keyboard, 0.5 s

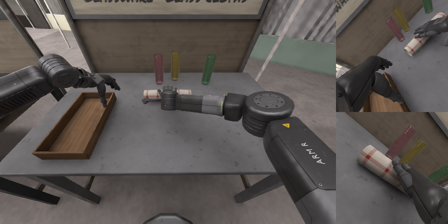R -9 467 539, 0 95 32, -1 -32 95, 29, tips 56 105 73, 26 143 97, 5 153 102, -17 145 97, -40 124 84. L -257 343 447, 4 99 13, -25 14 -96, 95, tips 15 8 124, 21 -101 126, 4 -102 125, -13 -102 122, -28 -101 104. Base. Head 0 36. Camera 473, 0 71 71, 100 0 0

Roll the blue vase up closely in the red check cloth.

R> a1 f3 w52 thumb 1 -1 0
